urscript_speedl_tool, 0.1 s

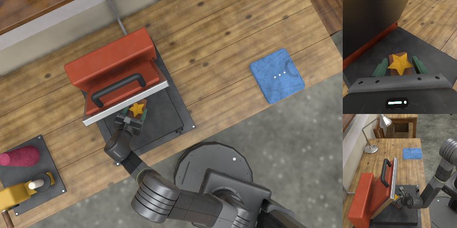R -164 1154 115, 23 64 73, 95 0 -30, 69. Camera 1281, -1 100 8, 100 1 0

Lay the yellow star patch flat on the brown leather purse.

speedl(in_tool([-0.002, -0.002, 0.003, 0.00, 0.00, 0.00]), a=5)
rq_move(99)
